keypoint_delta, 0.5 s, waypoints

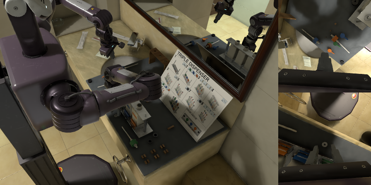R -119 1031 807, 0 100 0, -87 0 50, 34. L -143 850 1065, 10 95 29, -48 30 -82, 0. Base. Camera 1080, 1 73 68, 100 -1 0

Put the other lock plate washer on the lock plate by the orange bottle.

R499527500501500501501500501 L500500500 B500500500
